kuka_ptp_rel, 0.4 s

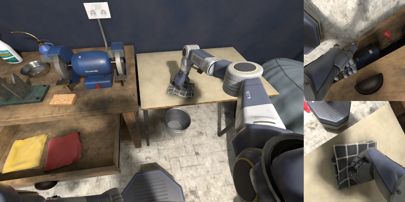R joints 21 82 -103 27 103 -81 -103, 620 -305 823, 13 -51 -85, -29 80 -53, 15, tips 15 31 124, 21 61 125, 4 61 125, -13 63 122, -28 65 110. L joints 79 -12 35 86 56 -98 67, 157 434 714, 100 9 1, -1 0 100, 0, tips 64 -96 80, 20 -33 103, 5 -36 101, -8 -31 95, -22 -29 72. Torso joints 547. Base. Head -8 53. Camera 106 -10 1400, 59 -8 -80, -14 -99 0

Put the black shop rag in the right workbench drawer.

R: PTP_REL {A1 0.41, A2 -0.46, A3 1.89, A4 0.40, A5 0.31, A6 0.66, A7 13.33}
R: GRIP(18.1)
R: SET_index({index_x -0.1, index_y 1.4, index_z 0.3})
R: SET_middle({middle_x 0.6, middle_y 1.1, middle_z 0.7})
